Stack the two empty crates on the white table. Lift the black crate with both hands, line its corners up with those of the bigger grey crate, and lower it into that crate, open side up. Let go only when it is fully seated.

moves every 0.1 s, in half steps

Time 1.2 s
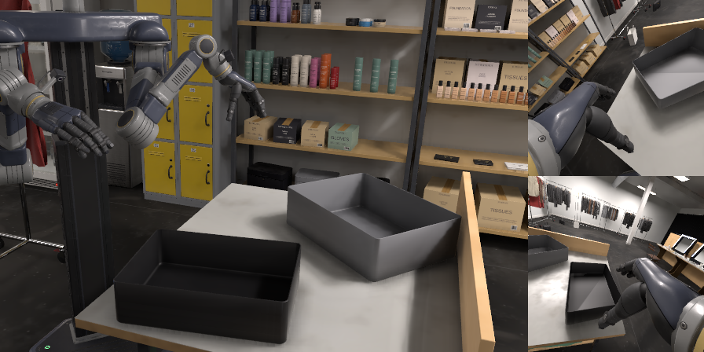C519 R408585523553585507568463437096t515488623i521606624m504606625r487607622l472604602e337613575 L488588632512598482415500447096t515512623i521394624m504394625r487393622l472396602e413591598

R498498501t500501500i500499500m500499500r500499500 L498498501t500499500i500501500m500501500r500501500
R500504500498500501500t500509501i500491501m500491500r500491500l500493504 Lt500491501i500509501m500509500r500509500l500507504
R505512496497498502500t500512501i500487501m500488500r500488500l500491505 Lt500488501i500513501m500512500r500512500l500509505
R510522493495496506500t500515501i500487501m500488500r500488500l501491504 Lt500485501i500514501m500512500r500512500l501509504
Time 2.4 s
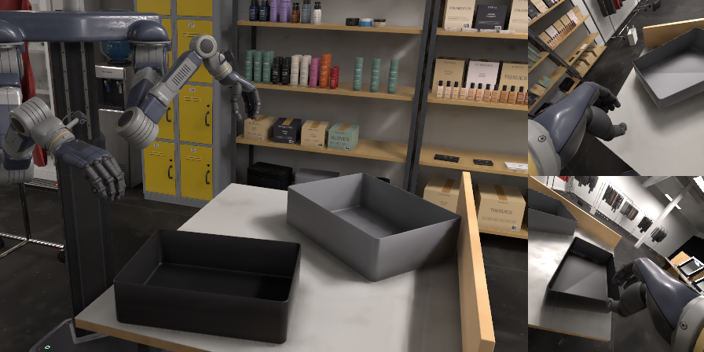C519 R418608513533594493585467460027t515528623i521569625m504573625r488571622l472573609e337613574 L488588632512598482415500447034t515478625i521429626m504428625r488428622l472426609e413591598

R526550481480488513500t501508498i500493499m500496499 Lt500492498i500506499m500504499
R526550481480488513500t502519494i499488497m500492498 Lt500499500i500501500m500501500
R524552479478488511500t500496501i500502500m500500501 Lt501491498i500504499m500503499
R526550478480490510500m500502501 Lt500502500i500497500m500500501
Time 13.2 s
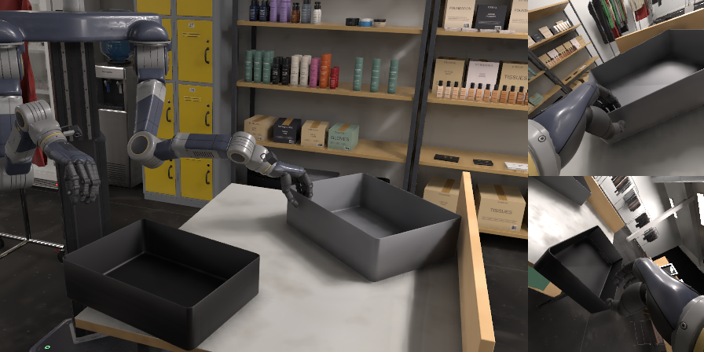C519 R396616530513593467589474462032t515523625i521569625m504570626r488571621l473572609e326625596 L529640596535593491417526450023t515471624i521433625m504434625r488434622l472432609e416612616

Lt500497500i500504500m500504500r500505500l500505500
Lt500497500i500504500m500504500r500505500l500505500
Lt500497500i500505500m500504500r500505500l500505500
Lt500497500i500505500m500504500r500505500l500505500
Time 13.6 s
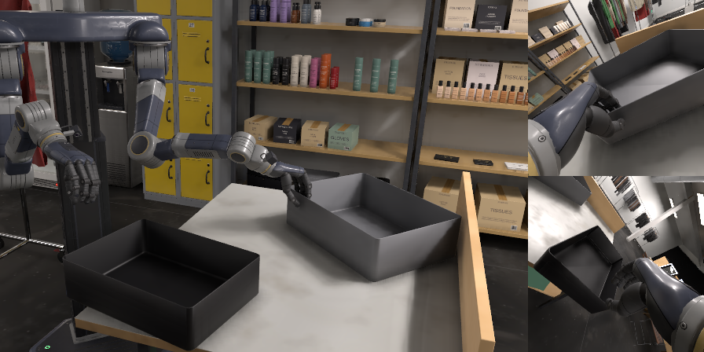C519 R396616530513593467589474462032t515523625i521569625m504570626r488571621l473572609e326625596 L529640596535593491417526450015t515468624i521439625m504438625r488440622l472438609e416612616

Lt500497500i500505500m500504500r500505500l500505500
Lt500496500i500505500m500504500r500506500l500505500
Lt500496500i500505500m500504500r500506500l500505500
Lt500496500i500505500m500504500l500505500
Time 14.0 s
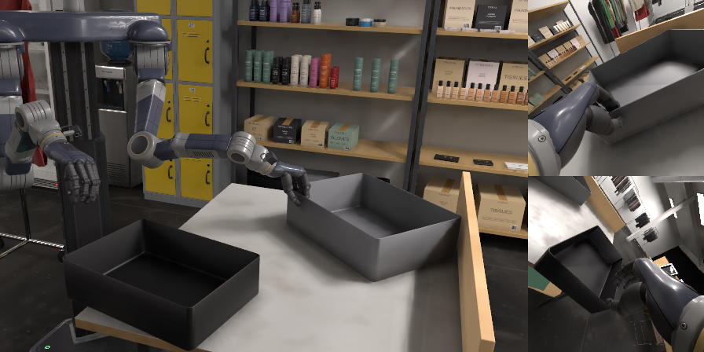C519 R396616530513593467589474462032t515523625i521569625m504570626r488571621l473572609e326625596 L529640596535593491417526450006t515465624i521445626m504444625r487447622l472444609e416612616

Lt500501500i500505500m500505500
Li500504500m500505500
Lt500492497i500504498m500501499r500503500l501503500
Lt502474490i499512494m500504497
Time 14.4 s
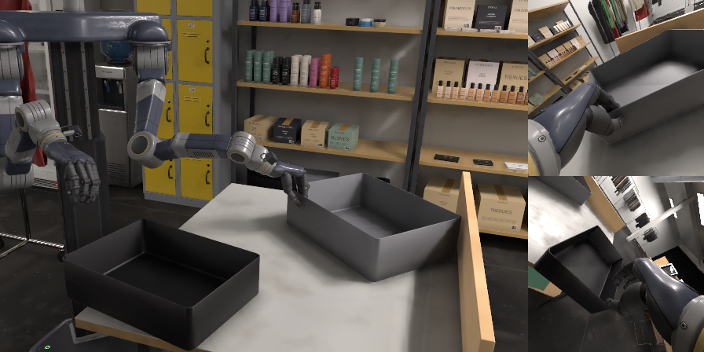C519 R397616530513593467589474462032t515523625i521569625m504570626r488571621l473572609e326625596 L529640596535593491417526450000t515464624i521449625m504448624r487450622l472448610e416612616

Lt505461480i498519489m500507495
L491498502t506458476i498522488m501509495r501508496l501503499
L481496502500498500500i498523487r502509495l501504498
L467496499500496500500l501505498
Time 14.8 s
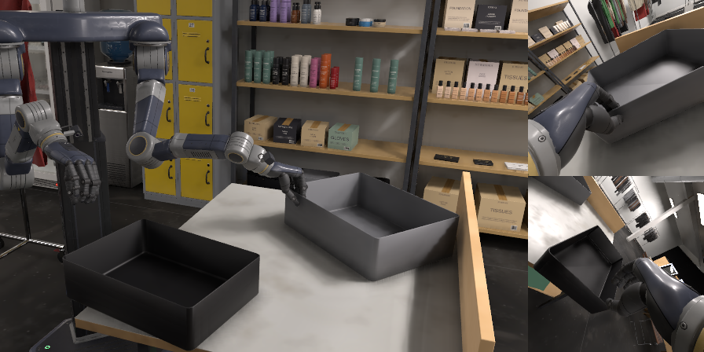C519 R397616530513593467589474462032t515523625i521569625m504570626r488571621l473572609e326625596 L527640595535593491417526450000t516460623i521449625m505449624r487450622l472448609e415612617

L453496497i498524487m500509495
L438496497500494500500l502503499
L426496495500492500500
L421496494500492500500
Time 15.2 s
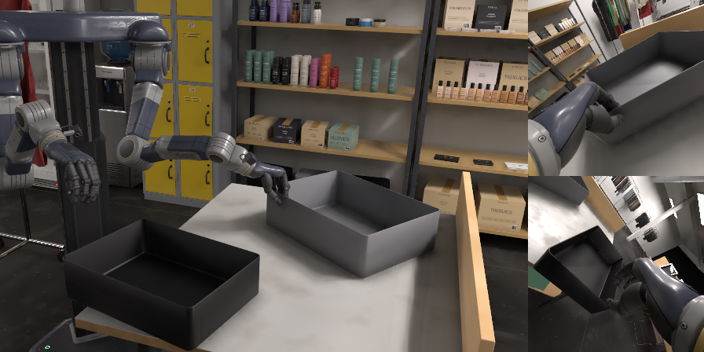C519 R397616530513593467589474462032t515523625i521569625m504570626r488571621l473572609e326625596 L513640594535593492419526447000t516460623i521448625m505449624r488451622l473450609e407616622

L421496494500494500500
L420498493500494500500e459510528
L418498494e460506527
L418496494501496502500
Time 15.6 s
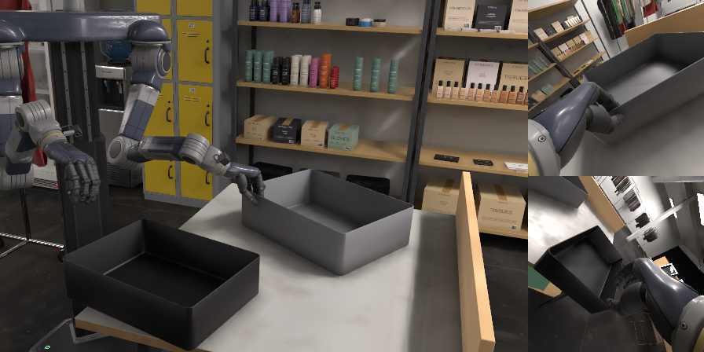C519 R397616530513593467589474462032t515523625i521569625m504570626r488571621l473572609e326625596 L495640592536593493421526445000t516460623i521448625m505449624r488451621l473451609e397619630

L418496494501494502500i498526486r501506497l499501500
L418498491500494500500
L418500491500496500500
L420498493501496502500
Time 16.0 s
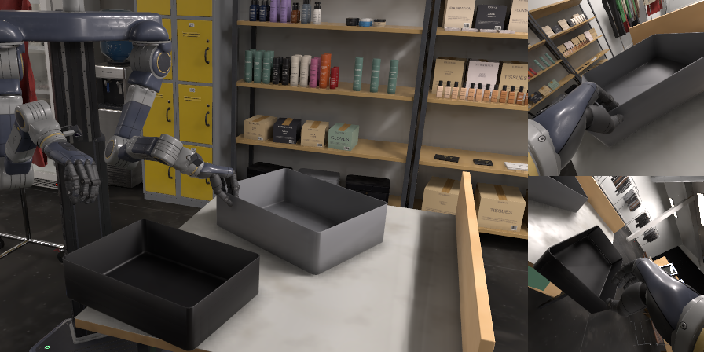C519 R396616530513593467589474462032t515523625i521569625m504570626r488571621l473572609e326625596 L477640590536593494423527442000t516459623i520447626m505449624r488452621l472451609e392621638

L424496495501496502500
L431498494
L442498496501498502500e480498507
L456498498t504462477i498527485m500509495l501500500
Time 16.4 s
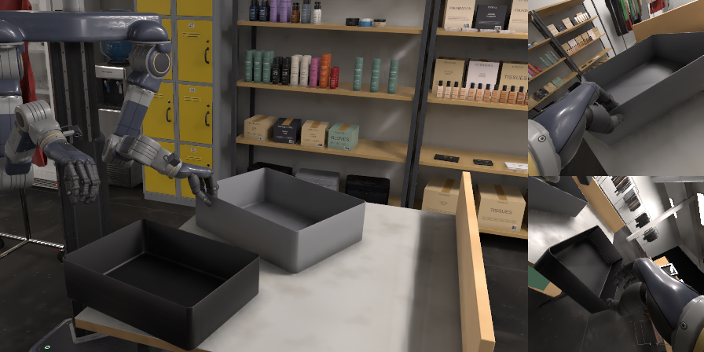C519 R396616530513593467589474462032t515523625i521569625m504570626r488571621l473572609e326625596 L464640589536593495424526441000t516459623i520447626m505449624r488452621l472451609e388622642

L466498498500498500500
L479498498t501479491i499514494m500505498r500503499
Lt500499500i499500500m499500500r500499500l499500500
Lt500501500i500498500m500498500r500498500l499499500
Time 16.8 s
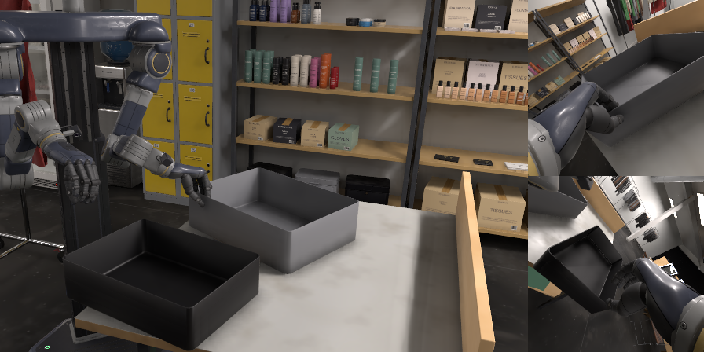C519 R396616530513593467589474462032t515523625i521569625m504570626r488571621l473572609e326625596 L460640589536593495424527440000t516461624i520446626m505448624r488451622l472451609e387622643

Lt500502500i500497500m500497500r500497500l499497500
L500498503t500503499i500497499m500496499r500496500l500496500
Lt500507499i500491499m500492500r500489500l500489500
Lt499514500i500486500m500486501r500485500l500480500
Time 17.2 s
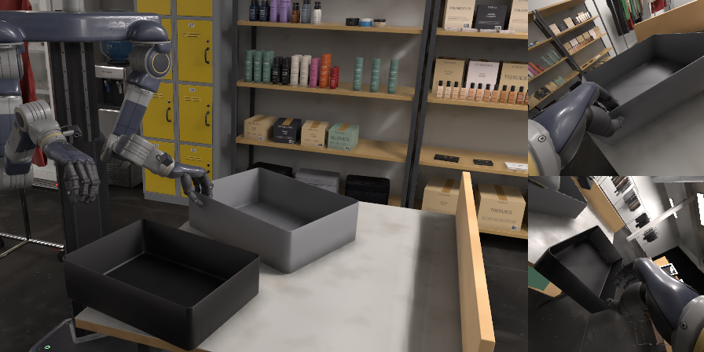C519 R396616530513593467589474462032t515523625i521569625m504570626r488571621l473572609e326625596 L460640589536593496424527440012t516467623i520439625m505441624r488442621l472442609e387621643

Lt499511501m499488502r500489500l500484500
Lm499492501r500490500l501490500
Ll501496500
Ll500498500
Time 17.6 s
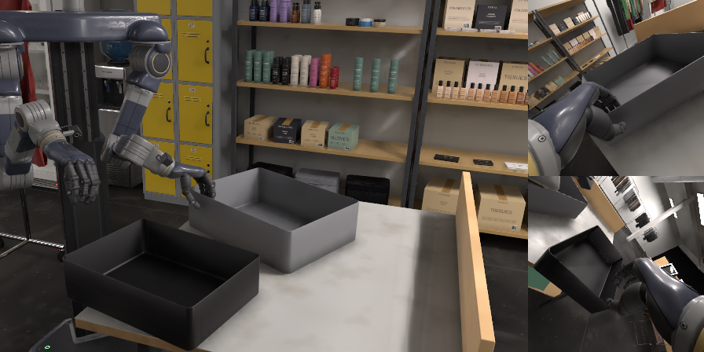C519 R396616530513593467589474462032t515523625i521569625m504570626r488571621l473572609e326625596 L460640589536593496424527440031t515476624i520430626m504430625r488430621l473428609e387621643

hold
hold
Li501500500
hold
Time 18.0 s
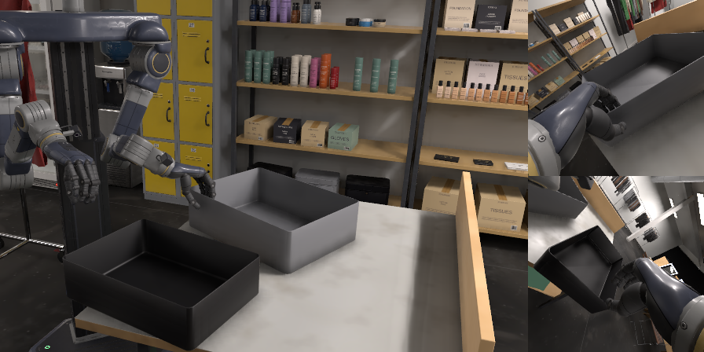C519 R396616530513593467589474462032t515523625i521569625m504570626r488571621l473572609e326625596 L460640589536593496424527440031t515476624i521430626m504430625r488430621l472428609e387621643

hold
R500500500500498500500 L498484501
R501500494500494503500 L498466501
R502500489501490504500 L500452503
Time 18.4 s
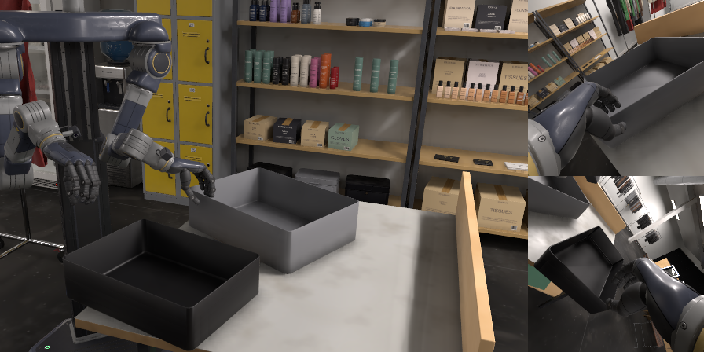C519 R397616529513594467590475464032t515523625i521569625m504570626r488571621l473572609e326625595 L460635589536593496424527440031t515476624i521430626m504430625r488430621l472428609e386621641

R503500488502486506500 L500446497500502503500
R504502485502482509500 L502452469500520507500
R504500482500480510500 L506466441503538510500
R504502479501476512500 L507474420505550514500e492476456
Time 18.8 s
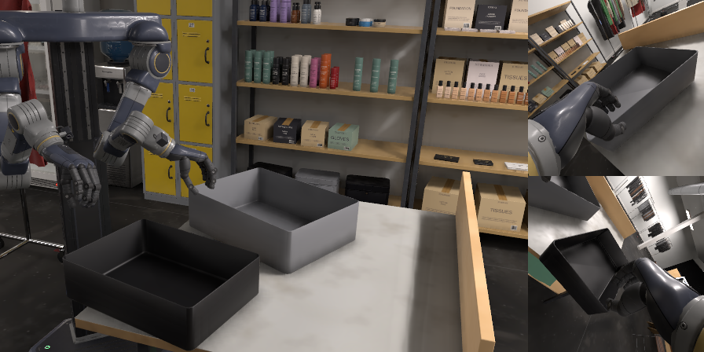C519 R397617525511595469595481475032t515523625i521569625m504570626r488571621l473572609e328622588 L460627581530595492415523452031t515476624i521430626m504430625r488430621l472428609e385618634

R506502478502474513500 L506478408506556515500e493470448
R506502475501472514500 L501482407506556515500
R505502476498470514500 L499486411508558514500
R506504478498470514500 L496490418510558513500
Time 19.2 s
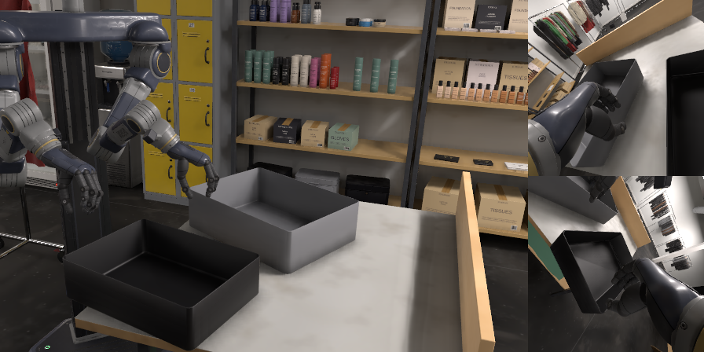C519 R399618519506596472600493500032t515523625i521569625m504570626r488571621l473572609e331617578 L460623558512599489401512499031t515476624i521430626m504430625r488430621l472428609e385611623

R507504480498470514500 L492492426511558512500
R506504481497470512500 L490492433513558510500
R504504479495470514500 L492494439512558509500
R504504479495470514500 L492496446513558508500
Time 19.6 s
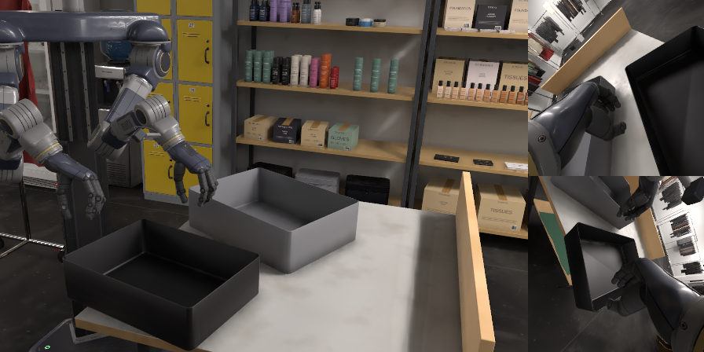C519 R400619514503595470597504523032t515523625i521569625m504570626r488571621l473572609e333610569 L458621544502600496410503543031t515476624i521430626m504430625r488430621l472428609e388605613

R506504481494470512500 L493498453516558505500e523470463
R506506481492470513500 L493500460515558504500e524470465
R506506481492472513500 L498500467515556504500
R507506482491472512500 L502500473517556500500
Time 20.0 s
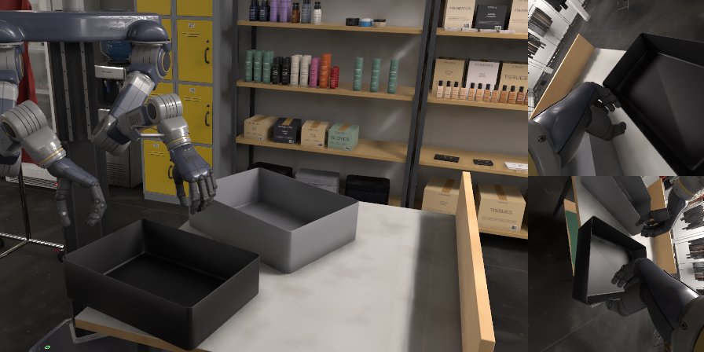C519 R401621508500594466589515544032t515523625i521569625m504570626r488571621l473572609e335604563 L458621535500600510436493577031t515476624i521430626m504430625r488430621l472428609e394599606

R506508481491470512500 L506502478516558498500
R504510482491470512500 L511504482515558496500
R504510482490470510500 L516504485515556494500
R504510482490470510500 L522506489514556492500
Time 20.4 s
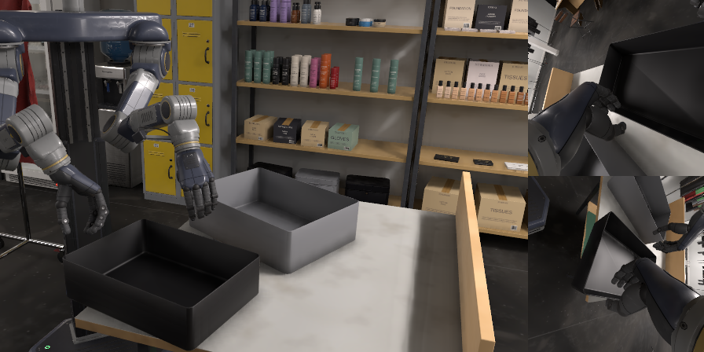C519 R402623503501591459574526561032t515523625i521569625m504570626r488571621l473572609e337597558 L461622531511597520474483595031t515476624i521430626m504430625r488430621l472428609e403595601

R504510482489470508500 L527506490513556490500
R504512482489472508500 L534510489512556489500e545478484
R504514485489474508500 L537510490512556489500e546474485
R502512486489478506500 L542514489510556487500e552478489
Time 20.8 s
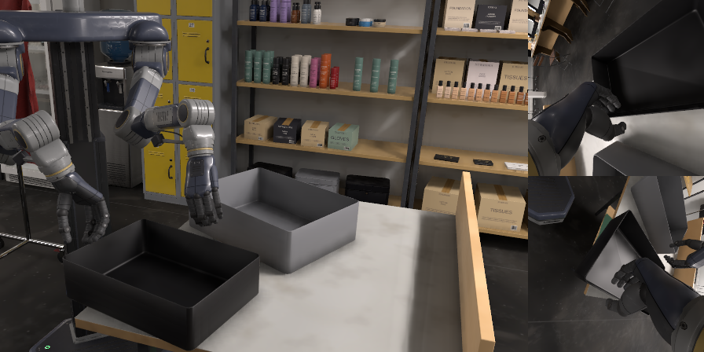C519 R403627499505588453558536573032t515523625i521569625m504570626r488571621l473572609e340592555 L470624528528593521515474595031t515476624i521430626m504430625r488430621l472428609e412590598

R502512489491480504500 L544518489508556487500e552480493
R501510492492484503500 L538520491505550486500
R501508494494488502500 L531518492503540488500
R499508496496490501500 L522516496501528492500
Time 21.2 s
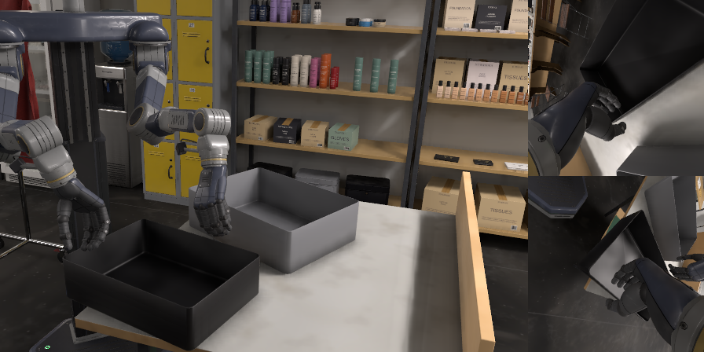C519 R404629496508586449548541577032t515523625i521569625m504570626r488571621l473572609e340591555 L478629525543589513543467584031t515476624i521430626m504430625r488430621l472428609e422587597

R500504497497494502500 L513510498501518494500
R500500500498496501500 L503504500500510497500
hold
hold
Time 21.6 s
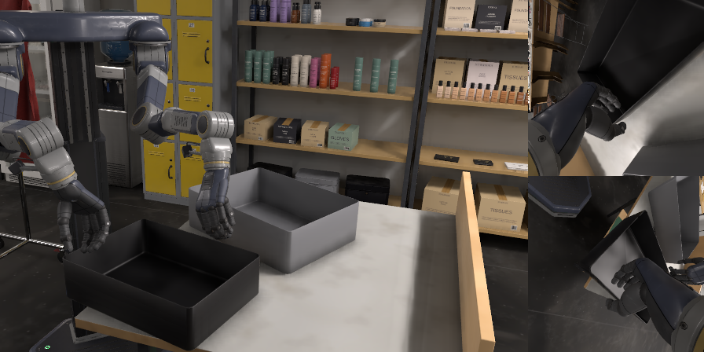C519 R404629495509585448546542578032t515523625i521569625m504570626r488571621l473572609e341590554 L480630525546588510548466581031t515476624i521430626m504430625r488430621l472428609e424587597

hold
R498500504
R498508504 L500506503
R498520501 L500520503
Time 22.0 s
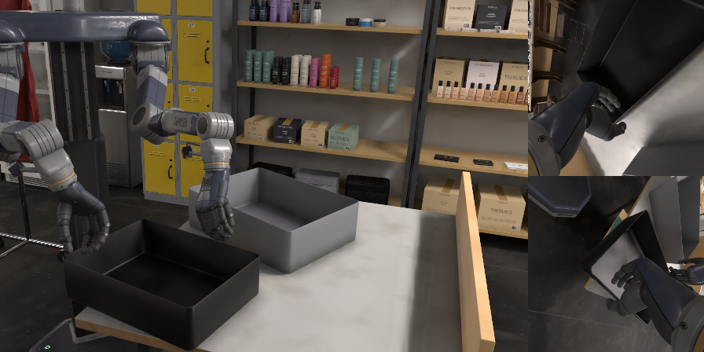C519 R404631496509585448546542578032t515523625i521569625m504570626r488571621l473572609e341590555 L480631525545589510548466581031t515476624i521430626m504430625r488430621l472428609e424587597

R498534501500502500500 L498534501
R498542501 L498542501
R497546502 L498544501499500498500
R498542504 L500542503
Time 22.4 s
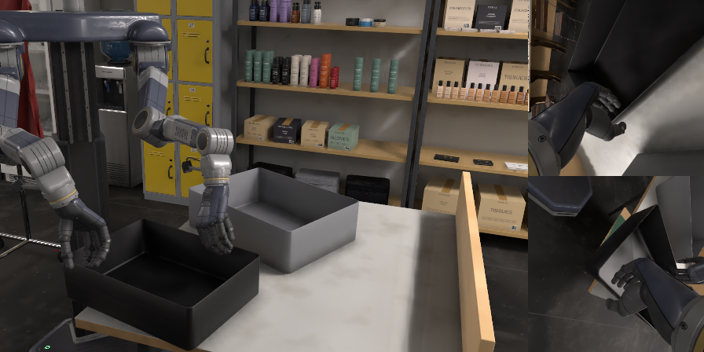C519 R404641495509585448547542578032t515523625i521569625m504570626r488571621l473572609e341593556 L480641524546588510548466581031t515476624i521430626m504430625r488430621l472428609e425590599

R500536503 L500534503
R500530503 L498528504
R498520504 L498520504
hold
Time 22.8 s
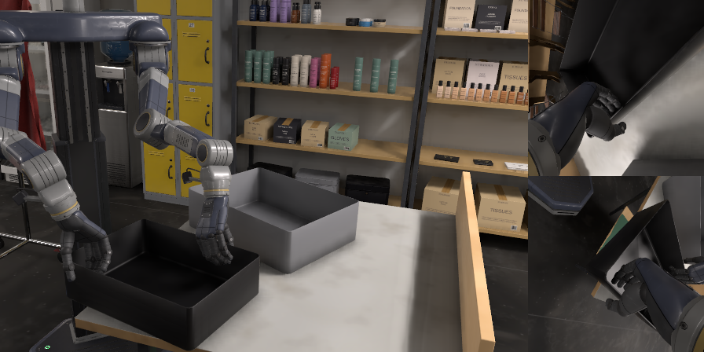C519 R404647495509585448547542578032t515523625i521569625m504570626r488571621l473572609e341594557 L480647524546588510548466581031t515476624i521430626m504430625r488430621l472428609e425591600

hold
Rt500506500i500497501m500495500r500496500l500496500 Lt500496500i500505500m500504500r500504500l500504500
R497498502t500507500i500496501m500494500l500495500 Li500506500r500505500l500505500
Rt500507500i500495500m500494500r500496500l500495500 Lt500496500i500506500m500504500r500505500l500505500
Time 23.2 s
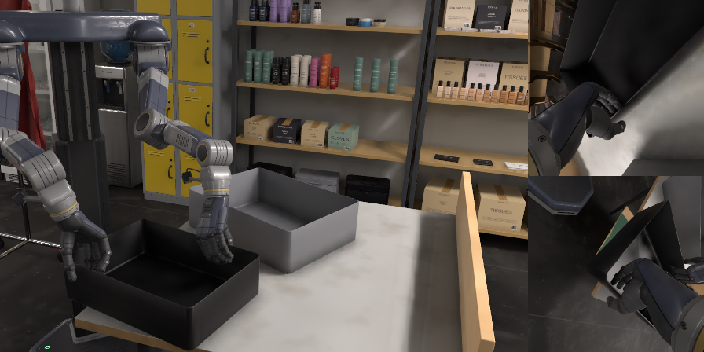C519 R404647495509585448547542578022t515529625i521566626m504565626r488567621l473568609e341594557 L480647524546588510548466581023t515473624i521435626m504434625r488434621l472432609e425591600

Rt500506500i500492500m500494500r500496500l500495500 Lt500496500i500506500m500504500r500505500l500505500
R500498503t500505500i500493500m500494500r500496500l500495500 Lt500496500i500506500m500504500r500505500l500505500
Rt500505500i500493500m500494500r500496500l500495500 Lt500496500i500506500m500504500r500505500l500505500
Rt500506499i500492499m500494499r500496500l500495500 Lt500496500i500506499m500505500r500505500l500505500
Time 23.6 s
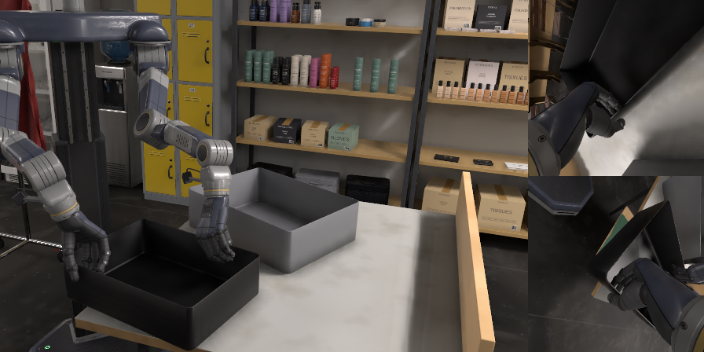C519 R404647495509585448547542578008t515535625i521559626m504558626r488562621l473562609e341594557 L480646524546588510548466581013t516468624i521442626m504439625r488440622l472438609e425591600

Rt500506499i500497499m500494499r500496500l500495500 Lt499496500i500506499m500505500r500505500l500505500
Rt500505500i500499499m500495500r500496500l500495500 Lt499496500i500504500m500505500r500505500l500505500
Rt500499500m500495500r500496500l500495500 Lt500496500i499500500m500505500r500505500l500505500
Rt502515494i499488496m501497498r500491500l500494500 Lt500496500m500505500r500505500l500505500
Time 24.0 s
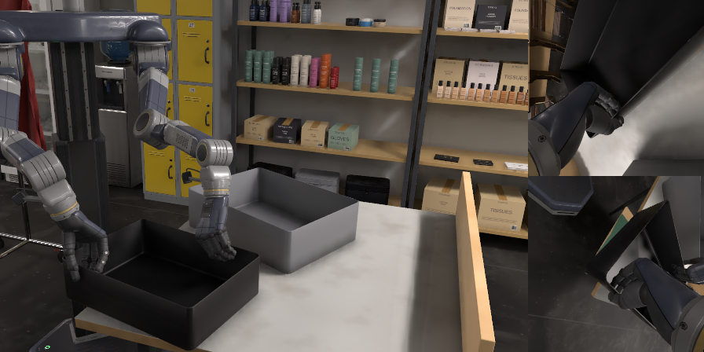C519 R404646495509585449547542578004t515537625i521558626m503554626r488557621l472555609e341594557 L480646524546588510548466581004t515463624i521444626m504445625r488446622l472444609e425591600

Rt504531484i499480492m501492495 Lt500496500m500505500r500504500
Rt506541474i498475488m501488492 Lt500495500m499500500
R497498502498500501500t505538477 Lt501492497i500505498m500502498r500503500l500503500
Rr501494497 Lt503475489i499514495m500507496
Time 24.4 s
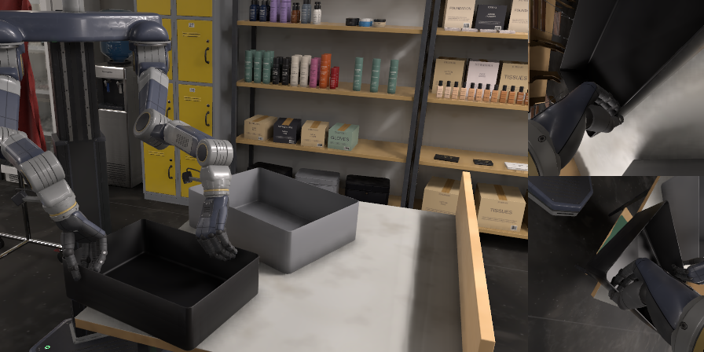C519 R404647495510586449547541578000t516541623i522556625m503555625r488551622l472552609e341594557 L480646524546588510548466581000t515460624i521444625m504446625r487449622l472448609e425591600

Ri497475487m502487493 Lt505463478i499522490m501512494r501506497
Lt506460475i499523488m501513493r501508496
Li499523488m501513493
hold
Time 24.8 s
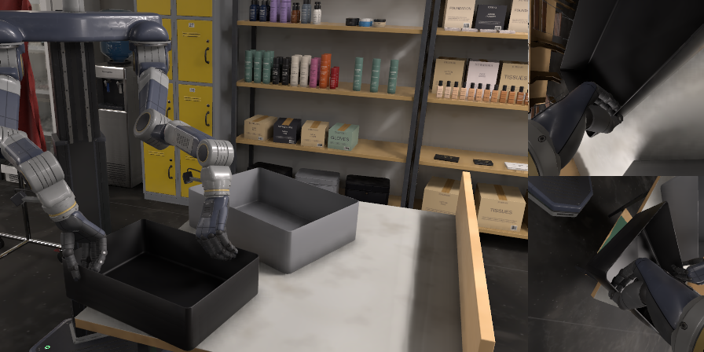C519 R404647495510586450546540579000t517541623i521556625m505555625r488550621l472552609e341593557 L480647524546589509548467581000t515459624i521446625m502447625r487450622l472449609e425592600

Lr502507497
hold
hold
hold
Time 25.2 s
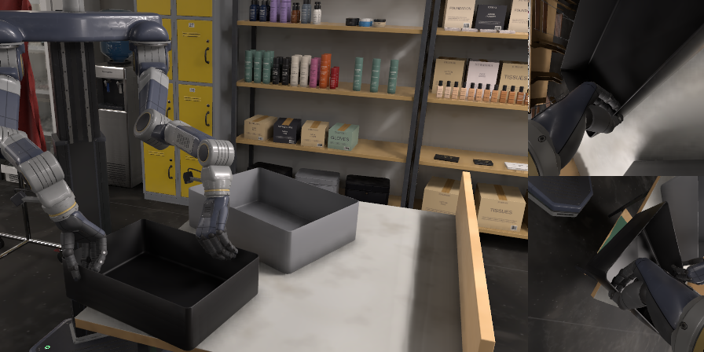C519 R404647495510586450546540579000t517541623i521556625m505555625r488550621l472552609e341593557 L480647524545589509549467581000t516459624i522446625m501447625r487450622l472449609e426592600

Rt503536478i498475488
L498496507
hold
Lt504461476m504513493
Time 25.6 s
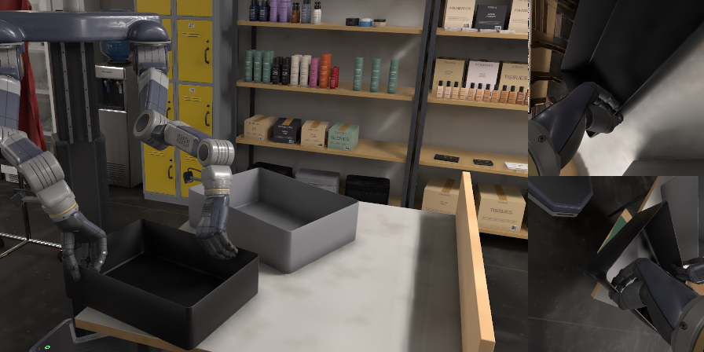C519 R404647495510586450546540579000t516541623i521556625m505555625r488550621l472552609e341594557 L480646524545589509549467581000t516459624i522446625m501447625r487450622l472449609e425592600

hold
hold
R500486503 L500486503
R500474503 L498472504
